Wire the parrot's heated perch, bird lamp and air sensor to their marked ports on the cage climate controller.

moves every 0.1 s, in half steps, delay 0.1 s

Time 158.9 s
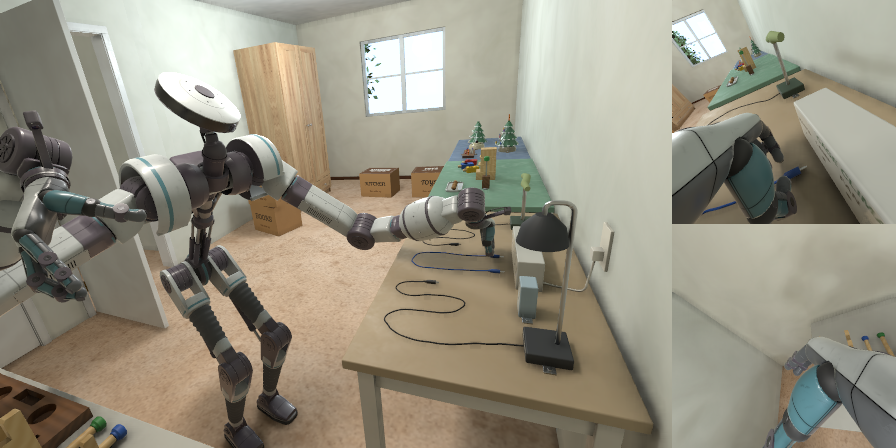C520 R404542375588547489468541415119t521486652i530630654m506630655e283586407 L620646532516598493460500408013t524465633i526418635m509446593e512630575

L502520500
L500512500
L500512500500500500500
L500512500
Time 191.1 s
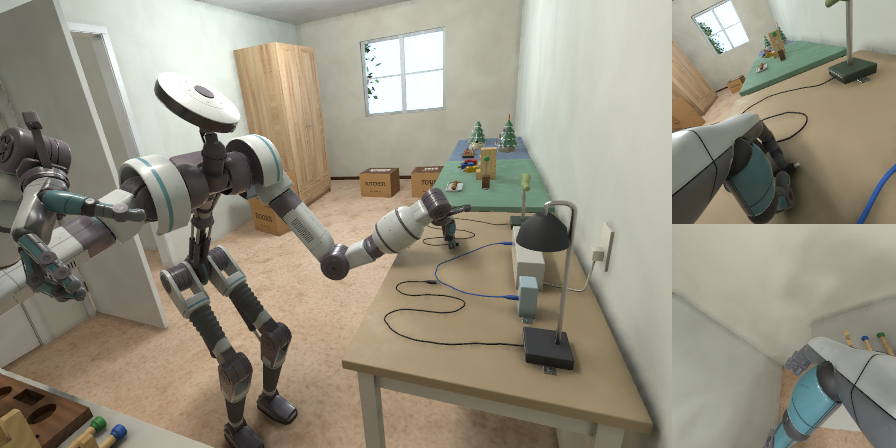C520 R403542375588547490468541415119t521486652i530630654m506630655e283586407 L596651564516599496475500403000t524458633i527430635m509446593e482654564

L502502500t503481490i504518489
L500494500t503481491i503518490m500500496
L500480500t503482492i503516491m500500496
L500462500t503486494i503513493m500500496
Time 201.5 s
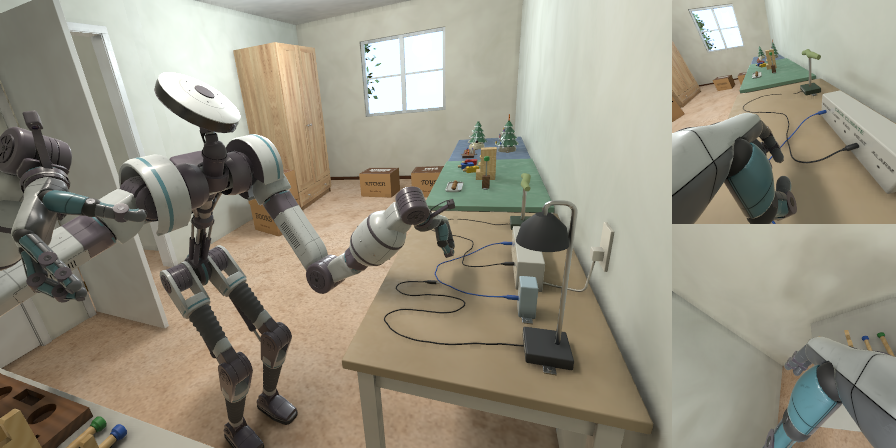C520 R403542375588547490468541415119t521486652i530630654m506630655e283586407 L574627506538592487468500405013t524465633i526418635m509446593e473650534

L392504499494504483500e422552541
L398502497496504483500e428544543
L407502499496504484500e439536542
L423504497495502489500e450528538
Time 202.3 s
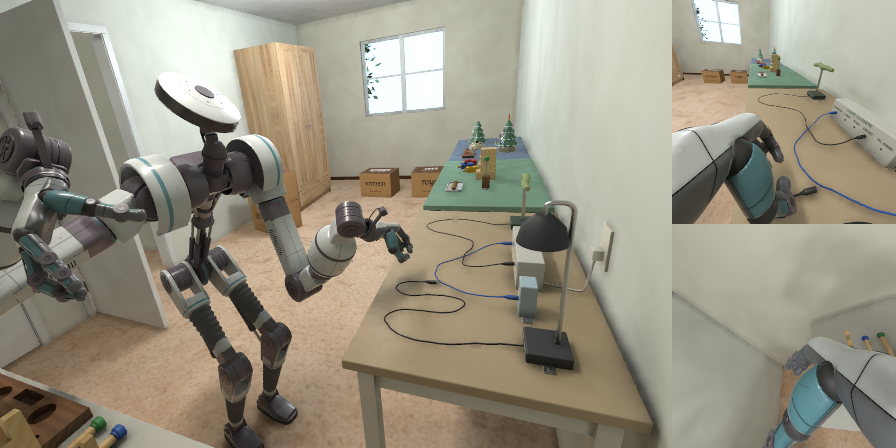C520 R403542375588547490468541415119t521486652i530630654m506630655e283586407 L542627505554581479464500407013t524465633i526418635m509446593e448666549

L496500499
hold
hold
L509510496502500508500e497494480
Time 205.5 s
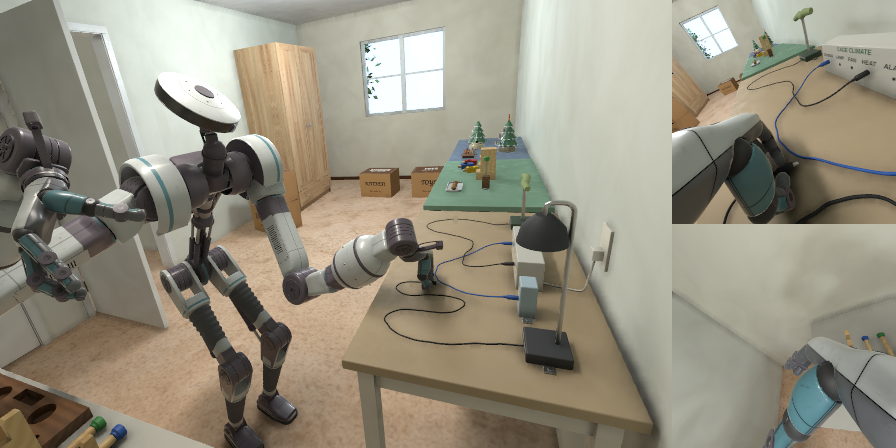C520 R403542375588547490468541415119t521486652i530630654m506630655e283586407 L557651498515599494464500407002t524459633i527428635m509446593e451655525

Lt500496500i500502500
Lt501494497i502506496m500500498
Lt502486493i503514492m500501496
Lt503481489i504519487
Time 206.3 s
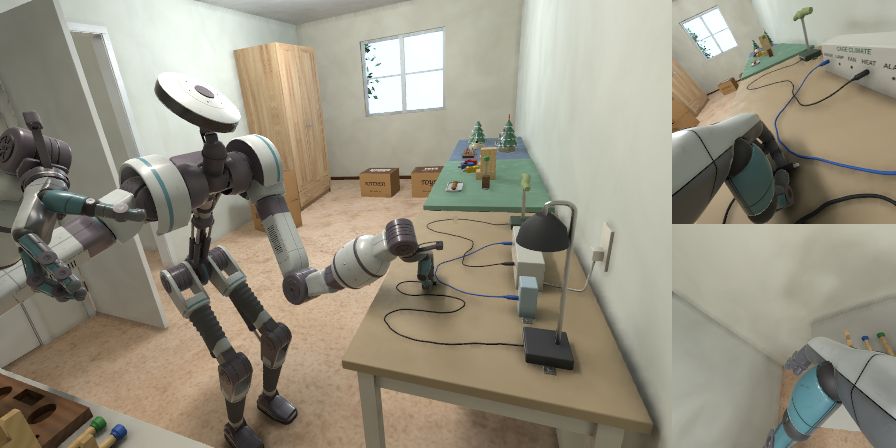C520 R403542375588547490468541415119t521486652i530630654m506630655e283586407 L557651498515599494464500407000t524456632i528432634m509446587e451655525

hold
Lm500500496
L500500502
L500492502m500499497
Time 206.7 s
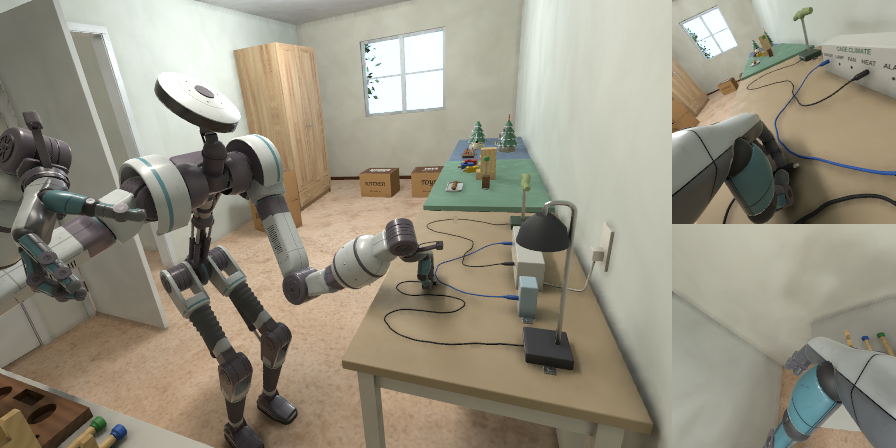C520 R403542375588547490468541415119t521486652i530630654m506630655e283586407 L557651498515599494464500407000t524456632i528431634m509446582e451655525

L500476500t503482491i503517490m500499498e500490484
L503462503t503486493i503514493m500499497e501482473
L519456518t502490495i501510495m500499497e517482479
L540460537t502492496i502508496m500499498
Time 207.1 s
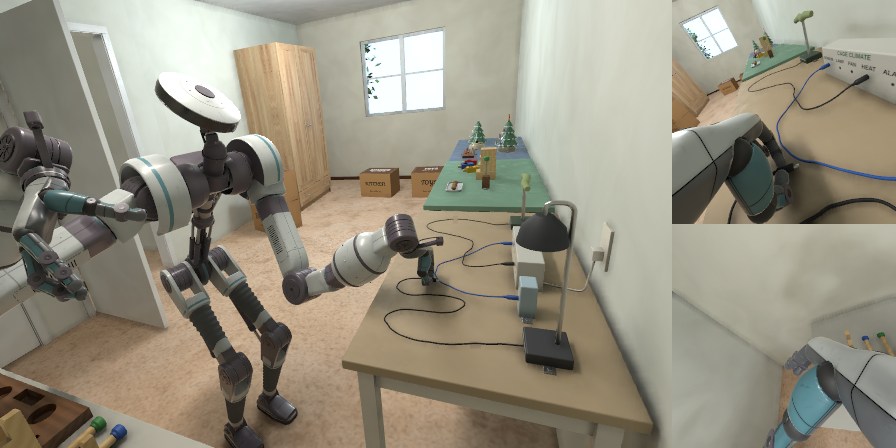C520 R404542375588547490468541415119t521486652i530630654m506630655e283586407 L557647499515599494464499407000t524456632i527431635m509445579e452653522

L562474556e560492524
L573488566m500500501e569496544
L577496573e573498558
L577496573500498500500t502489495i501510495e572496562
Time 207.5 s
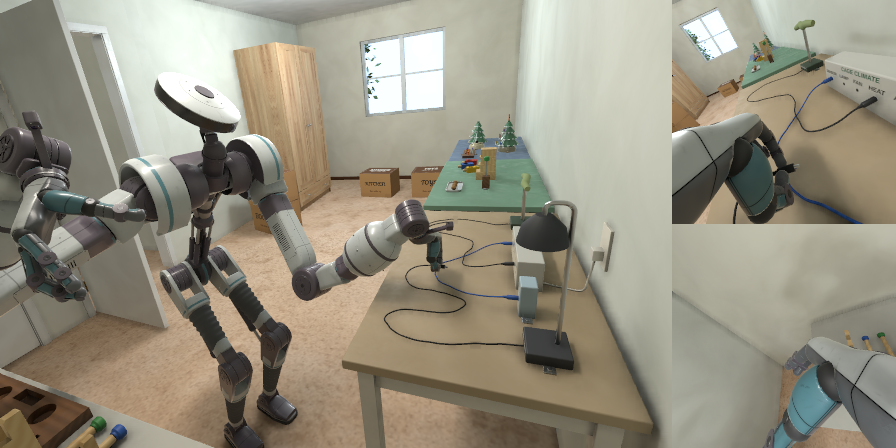C520 R403542375588547490468541415119t521486652i530630654m506630655e283586407 L568641508515599494464500407000t524456633i528431635m509444577e462651526

L576494571t503487494i502512493e568492557
L576494573t503485493i503514492e559488547
L577494573t503483491i503516491e553486538
L576494569t504481490i504517490e550482533
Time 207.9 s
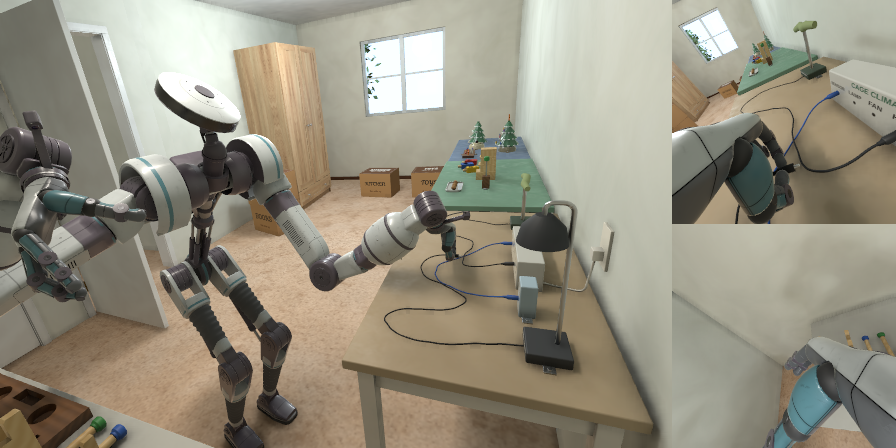C520 R403542375588547490468541415119t521486652i530630654m506630655e283586407 L584640523514599494465500406000t524456632i527432635m509444578e477649537

L568502555t504480489i504518489e542484526
L557506537e534484518
L541510514
L526512497
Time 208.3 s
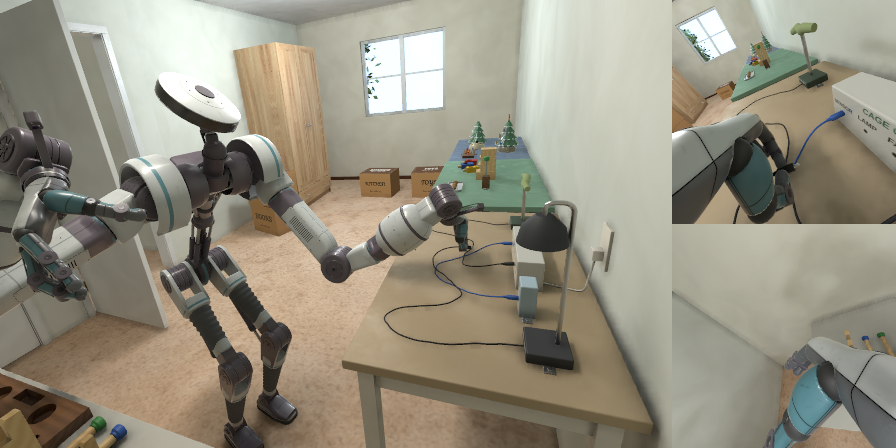C520 R404542375588547490468541415119t521486652i530630654m506630655e283586407 L598640535514599494465499406000t524456632i527432635m509444578e486646542

L515510492
L509506494t503484491i503515491
Lt502487494i502512494m500499498
L502500500t502491496i501508496
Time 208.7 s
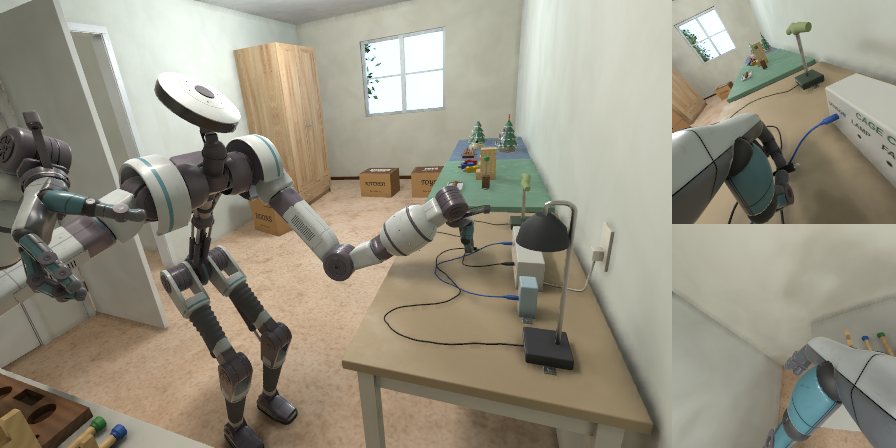C520 R403542375588547490468541415119t521486652i530630654m506630655e283586407 L602642534514599494465499406000t524456632i528432635m509444578e488644542

Lm500500499
Lt502491496m500500501
hold
hold
L517500494500498500500
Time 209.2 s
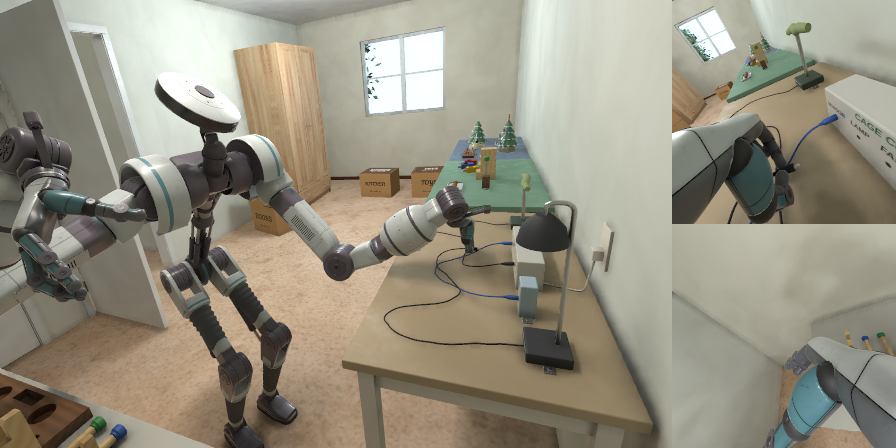C520 R403542375588547490468541415119t521486652i530630654m506630655e283586407 L602642534515599494465500406000t524457633i527432635m509444577e488644542

L535500485
L554498478502496500500
L563498474t502489494i502510494m500501501
L561496474500498498500t503487493i503512493
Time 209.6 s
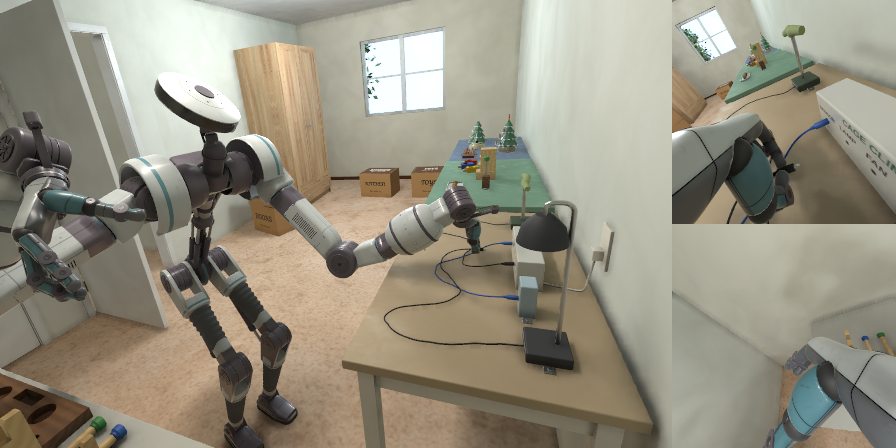C520 R403542375588547490468541415119t521486652i530630654m506630655e283586407 L610642531515599495467500406000t524457633i527432635m509443578e495637539

L554498478t503484492i503514492
L541500483t503483491i502516491
L530500488t503481489i501517489
L518500491t504480489i503518489
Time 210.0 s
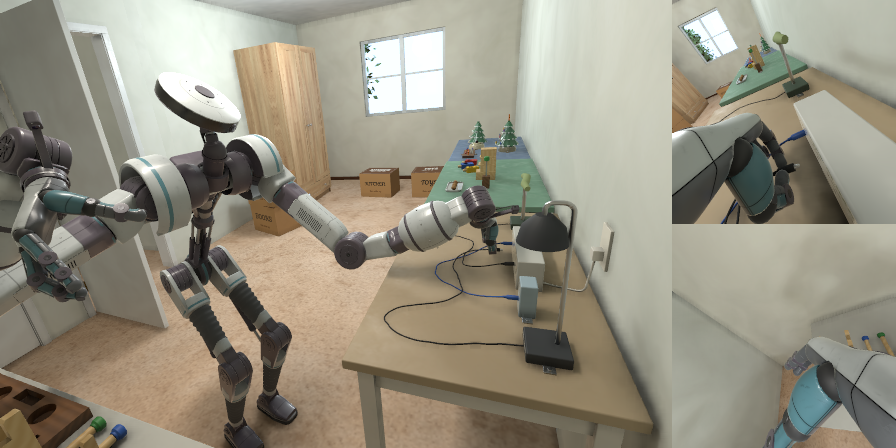C520 R403542375588547490468541415119t521486652i530630654m506630655e283586407 L620642527515599495468500405000t524456633i528432635m509444578e500630537

L511498495t503483491i501515491m500500499
L506498499t503487494i501511494m500499498
L504498499t502491496i500508496
hold
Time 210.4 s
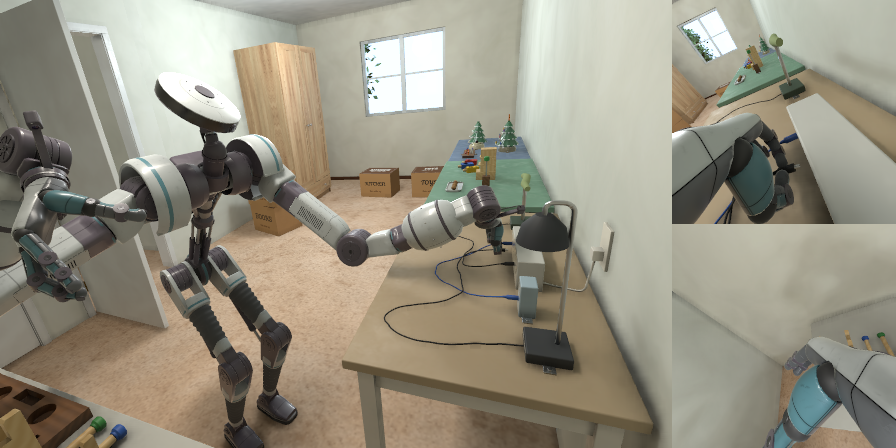C520 R403542375588547490468541415119t521486652i530630654m506630655e283586407 L623642526515599495468500405000t524456633i530432635m509444578e502628536

Lt503491496m500500501
hold
hold
L504500499
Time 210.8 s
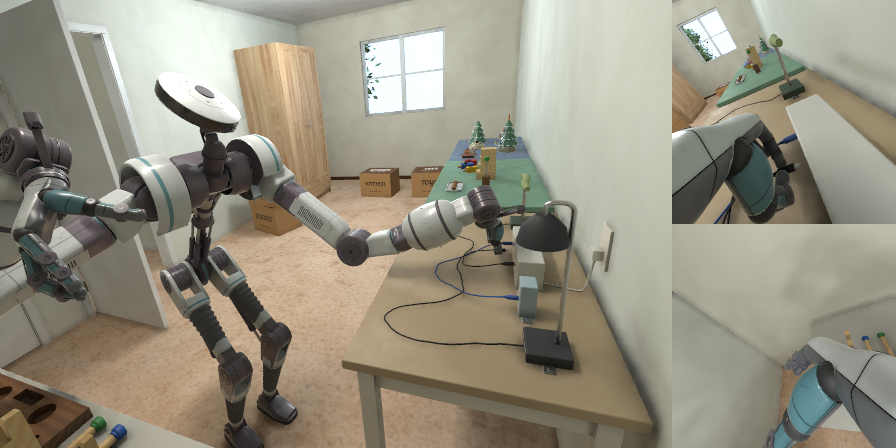C520 R403542375588547490468541415119t521486652i530630654m506630655e283586407 L623642526516599495468500405000t525457633i527432635m509444577e502628536

L508500498500500502500
L514498497501500504500
L515500494
L513500495
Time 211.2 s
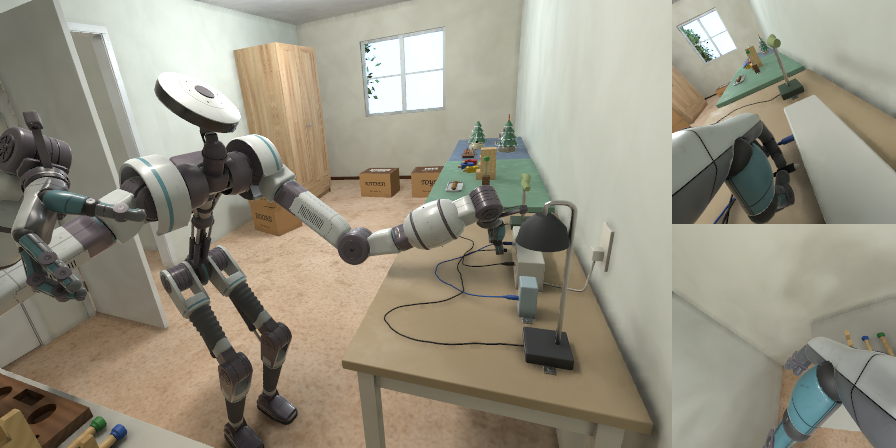C520 R403542375588547490468541415119t521486652i530630654m506630655e283586407 L624642525514599495468500405000t525457633i527432635m509444578e503626536

L511500493
L511498493500500500500
L511500493
L513502493500494500500t502488494i502510494m500501501
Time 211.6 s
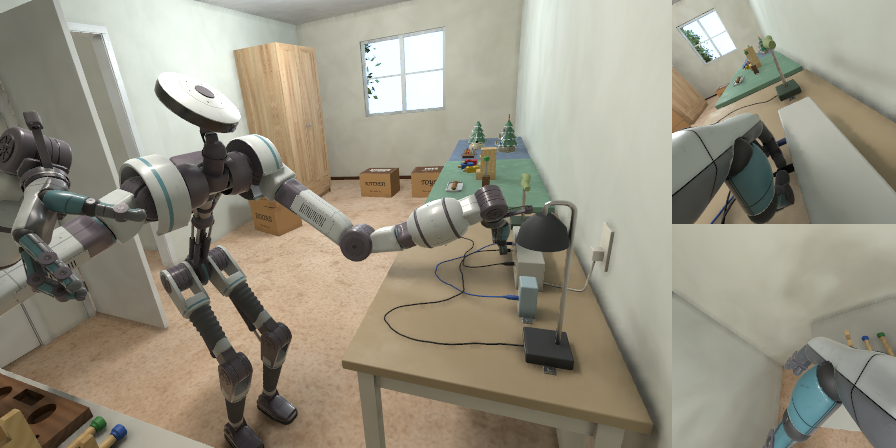C520 R403542375588547490468541415119t521486652i530630654m506630655e283586407 L627642524514599495468500405000t525457633i527432635m509444578e505623535

L514502490500490500500t503486493i502512493
L515502488500490500500t504484492i503514492
L516502490500494500500t505483491i503516491
L516502492t507481490i504517489
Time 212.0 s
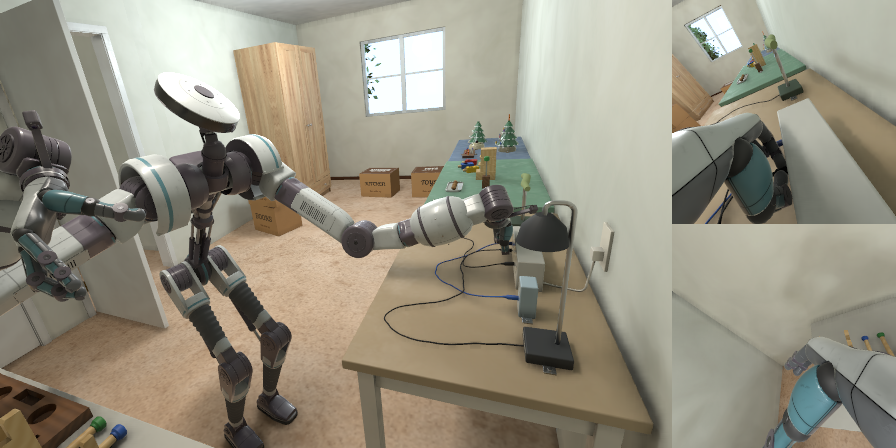C520 R403542375588547490468541415119t521486652i530630654m506630655e283586407 L628642523514599496473500404000t522456632i527431635m509444579e507619534

L513502493500498500500t507480489i504518488
L511502493t505481489i503519487
L513502493
hold
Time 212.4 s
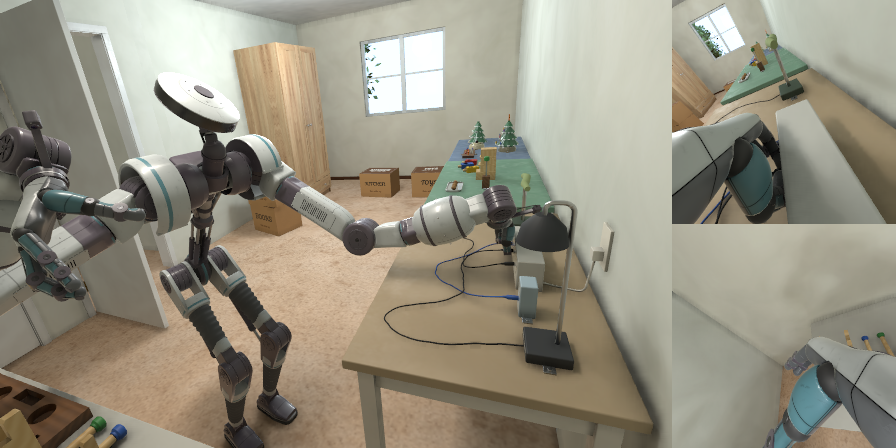C520 R403542375588547490468541415119t521486652i530630654m506630655e283586407 L629642522514599496475500403000t521455632i527431635m509445579e508617533

hold
hold
hold
L505502497
L500502500
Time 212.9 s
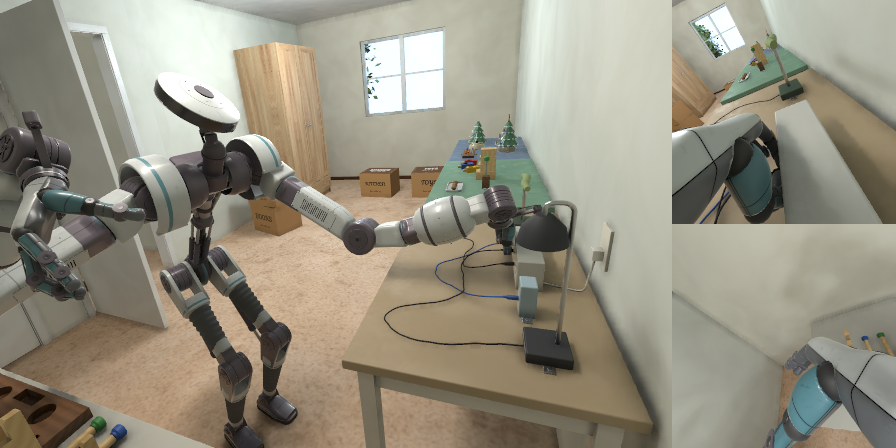C520 R403542375588547490468541415119t521486652i530630654m506630655e283586407 L630642522514599496475500403000t519455632i528431635m509445579e509617533

L496502501
L494502501
hold
L496502501
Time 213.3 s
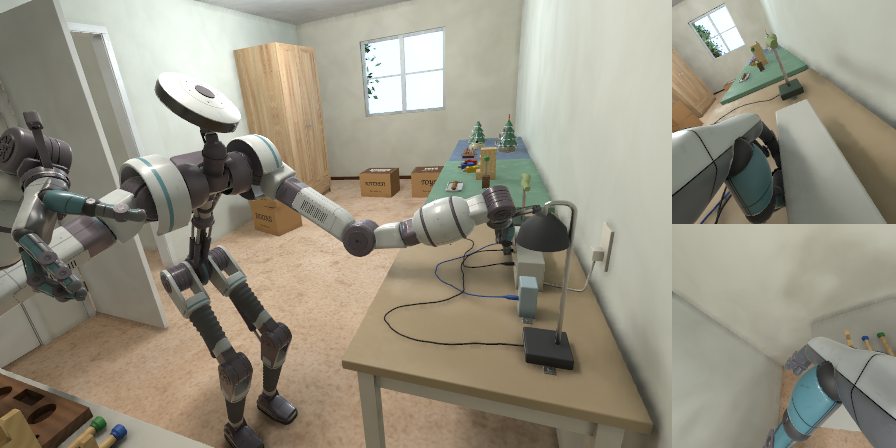C520 R404542375588547490468541415119t521486652i530630654m506630655e283586407 L629642523514599496474500403000t521455632i529432635m509445579e508618533

hold
hold
Lt503490495i501510494
Lt499500500i500501500
Lt500501500i500499500
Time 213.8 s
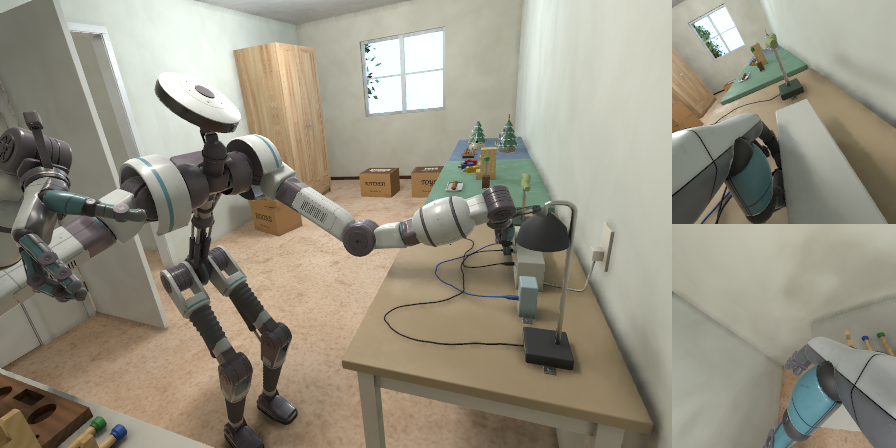C520 R404542375588547490468541415119t521486652i530630654m506630655e283586407 L629642523514599496474500403000t521456632i529432635m509445579e508618534

hold
Lt500500499i500499500
Lt500501500i500499500
Lt500505500i500495500m500500501
L500500500t502510501i499489499m500501506
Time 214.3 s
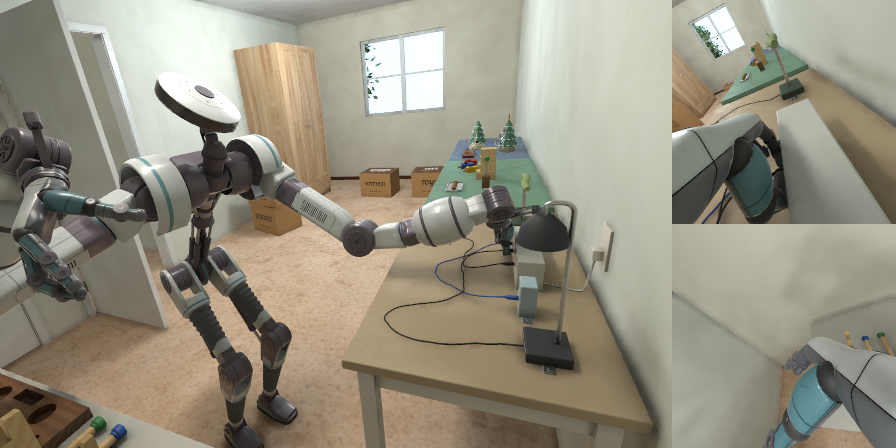C520 R403542375588547490468541415119t521486652i530630654m506630655e283586407 L629642523514599496474500403000t521458632i529429635m509445579e508619534

Lt502511501i497488499m500502509
Lt502505501i497493500m500502509
Lt501499501i498498501m500500507
Lt501497500m499499505
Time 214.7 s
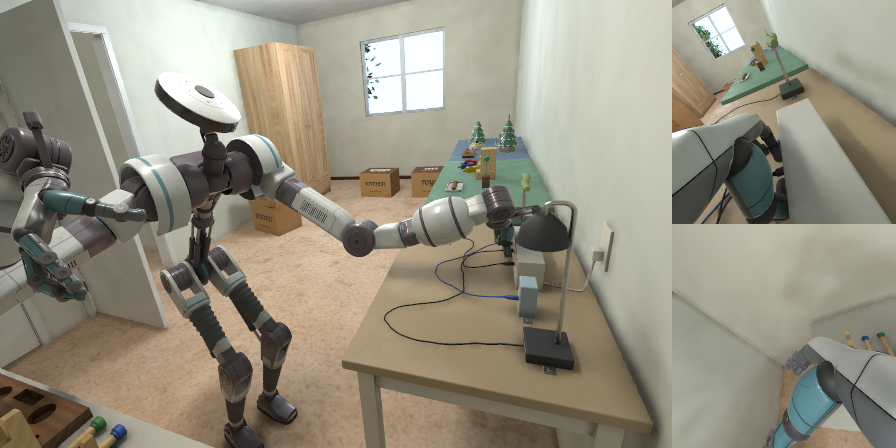C520 R403542375588547490468541415119t521486652i530630654m506630655e283586407 L629642523514599496474500403015t523468633i526418634m509447587e508619534

hold
hold
L498496500m500500501
L496488501
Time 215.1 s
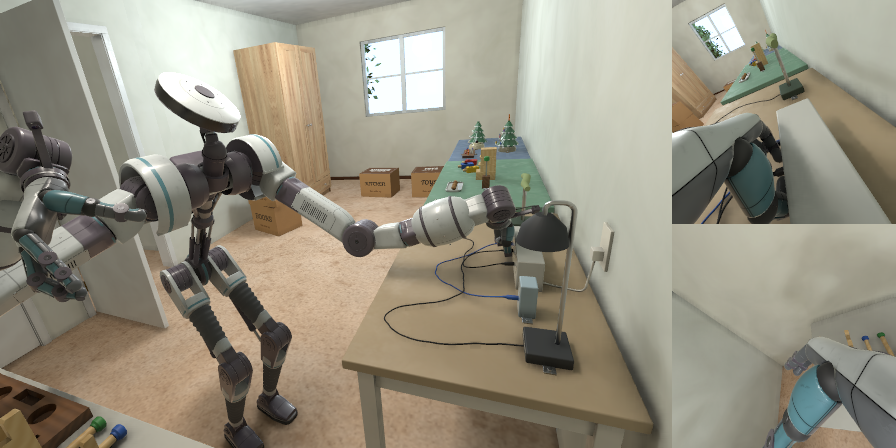C520 R403542375588547490468541415119t521486652i530630654m506630655e283586407 L629642523514599496474500403013t524465633i526418635m508446592e508619534

L492476502
L487466505
L470460512500500498500
L447456520499502496500
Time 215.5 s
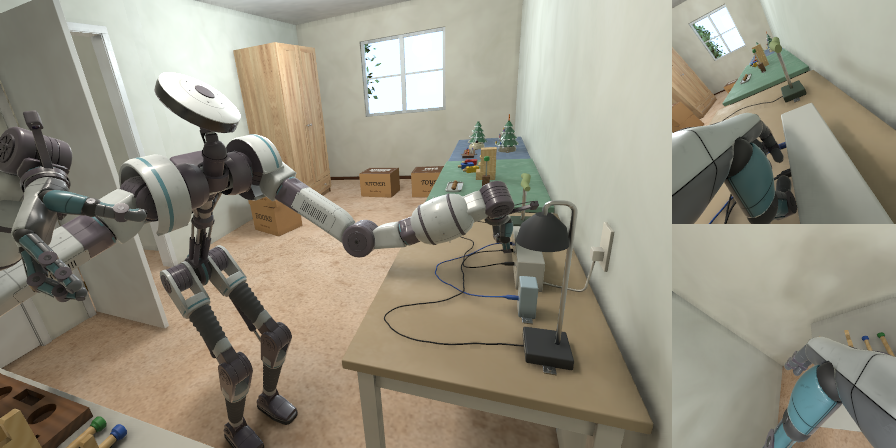C520 R404542375588547490468541415119t521486652i530630654m506630655e283586407 L627636524514599496474500403012t524465633i526418635m508446593e506620533

L428456525498504490500
L417456523496504483500
L411462516492506477500e431582520
L409468509491508473500
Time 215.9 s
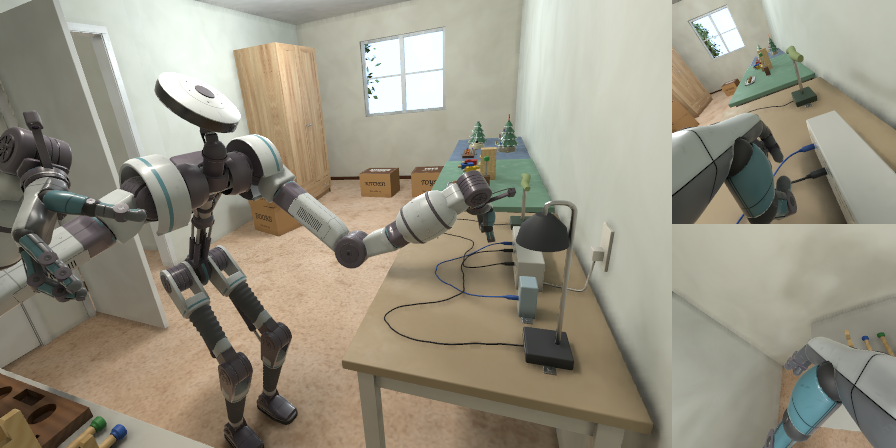C520 R404542375588547490468541415119t521486652i530630654m506630655e283586407 L615628528522597494472500404012t524465633i526418636m508446593e498631535

L411472506491508471500
L412474504490508469500
L420474502491508471500
L428478502492506475500
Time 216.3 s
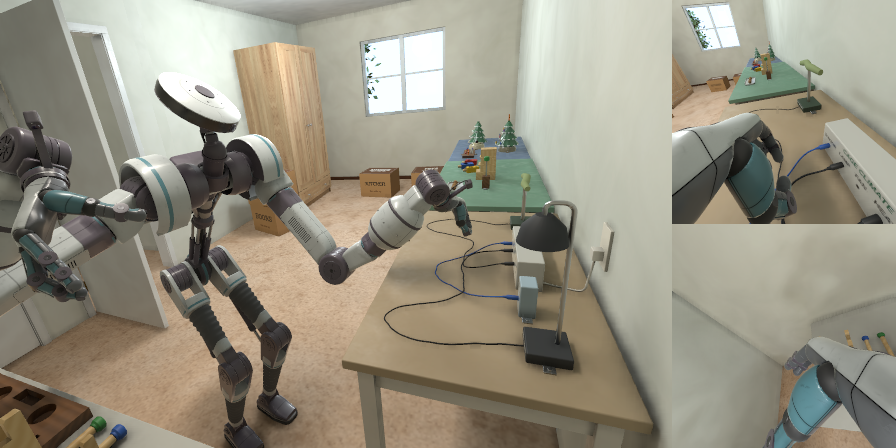C520 R403542375588547490468541415119t521486652i530630654m506630655e283586407 L597621529541590485466499406012t524465633i526418636m508446593e482647539

L443482502493504479500
L455488501494504483500e455532518
L469492500497504488500
L482496501498502492500
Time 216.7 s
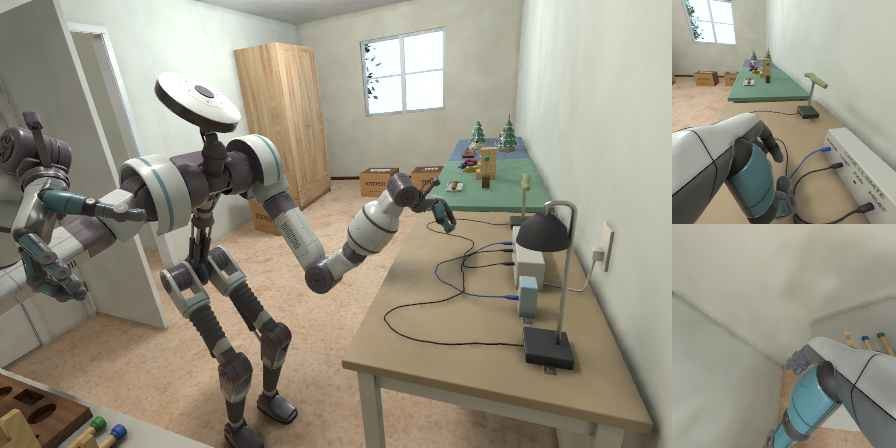C520 R403542375588547490468541415119t521486652i530630654m506630655e283586407 L585617529554581478463499407012t524465633i526418636m508446593e469656542

L492496500
L496500501
L498500500500500500500
hold
